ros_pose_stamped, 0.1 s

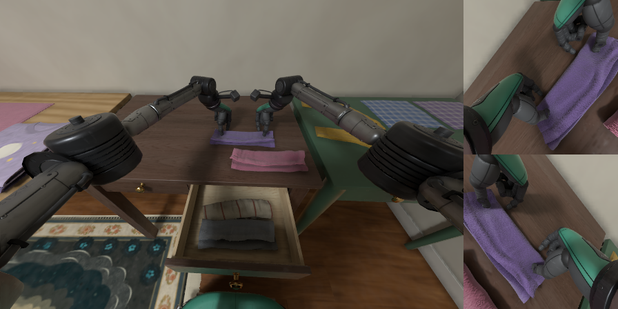R 725 -90 792, -21 0 -98, 91 36 -19, 20, tips 15 22 124, 15 71 126, 6 44 74, -10 40 66, -22 39 59. L 728 67 789, -20 0 -98, -91 38 19, 20, tips 15 -22 124, 15 -71 125, 6 -43 74, -10 -40 66, -21 -39 60. Base. Head 3 32. Camera 195 5 1194, 69 4 -72, 5 -100 -1
right_pose: {position: {x: 0.7253, y: -0.0897, z: 0.7920}, orientation: {x: -0.563, y: -0.820, z: 0.058, w: 0.086}}
right_gripper: {position: 0.0201}
right_thumb: {thumb_x: 0.0148, thumb_y: 0.0224, thumb_z: 0.1244}
right_index: {index_x: 0.0150, index_y: 0.0713, index_z: 0.1256}
right_middle: {middle_x: 0.0064, middle_y: 0.0438, middle_z: 0.0744}
right_ring: {ring_x: -0.0100, ring_y: 0.0401, ring_z: 0.0659}
right_little: {little_x: -0.0216, little_y: 0.0391, little_z: 0.0594}
left_pose: {position: {x: 0.7278, y: 0.0666, z: 0.7891}, orientation: {x: 0.555, y: -0.826, z: -0.056, w: 0.085}}
left_gripper: {position: 0.0201}
left_thumb: {thumb_x: 0.0148, thumb_y: -0.0222, thumb_z: 0.1245}
left_index: {index_x: 0.0152, index_y: -0.0711, index_z: 0.1253}
left_middle: {middle_x: 0.0063, middle_y: -0.0435, middle_z: 0.0744}
left_ring: {ring_x: -0.0096, ring_y: -0.0400, ring_z: 0.0661}
left_little: {little_x: -0.0211, little_y: -0.0389, little_z: 0.0597}
base: {forward: 0.0000, left: 0.0000, turn_left: 0.000}
head: {pan: 0.052, tilt: 0.557}

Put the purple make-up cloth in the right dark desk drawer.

right_pose: {position: {x: 0.7247, y: -0.0908, z: 0.7914}, orientation: {x: -0.563, y: -0.820, z: 0.058, w: 0.086}}
right_gripper: {position: 0.0166}
right_thumb: {thumb_x: 0.0148, thumb_y: 0.0264, thumb_z: 0.1244}
right_index: {index_x: 0.0150, index_y: 0.0673, index_z: 0.1256}
right_middle: {middle_x: 0.0064, middle_y: 0.0438, middle_z: 0.0745}
right_ring: {ring_x: -0.0100, ring_y: 0.0400, ring_z: 0.0655}
right_little: {little_x: -0.0209, little_y: 0.0395, little_z: 0.0585}
left_pose: {position: {x: 0.7271, y: 0.0676, z: 0.7876}, orientation: {x: 0.555, y: -0.826, z: -0.057, w: 0.086}}
left_gripper: {position: 0.0171}
left_thumb: {thumb_x: 0.0148, thumb_y: -0.0262, thumb_z: 0.1245}
left_index: {index_x: 0.0152, index_y: -0.0691, index_z: 0.1253}
left_middle: {middle_x: 0.0063, middle_y: -0.0435, middle_z: 0.0745}
left_ring: {ring_x: -0.0097, ring_y: -0.0400, ring_z: 0.0661}
left_little: {little_x: -0.0209, little_y: -0.0389, little_z: 0.0597}
base: {forward: -0.0001, left: 0.0000, turn_left: 0.000}
